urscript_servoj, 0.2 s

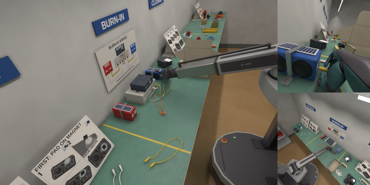R joints 17 71 246 -65 -59 131, 766 -376 35, 42 -39 -82, -34 -91 25, 3, tips 17 32 104, 18 63 104, 7 36 86, -9 31 77, -18 32 68. Torso joints 702. Base. Camera 565 873 785, 29 -76 -58, -96 -25 -15
servoj([0.2897, 1.2376, 0.246, -1.1406, -1.0329, 2.2928])
rq_move(246)
set_thumb([0.017, 0.032, 0.104])
set_index([0.018, 0.063, 0.104])
set_middle([0.007, 0.036, 0.086])
set_ring([-0.009, 0.031, 0.077])
set_little([-0.018, 0.032, 0.068])
set_torso([0.702])
set_base([0.000, 0.000, 0.0000])

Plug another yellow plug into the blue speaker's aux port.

servoj([0.2912, 1.2354, 0.247, -1.1419, -1.0309, 2.2942])
rq_move(247)
set_thumb([0.018, 0.031, 0.104])
set_index([0.019, 0.064, 0.104])
set_middle([0.006, 0.036, 0.087])
set_ring([-0.009, 0.032, 0.078])
set_little([-0.018, 0.033, 0.070])
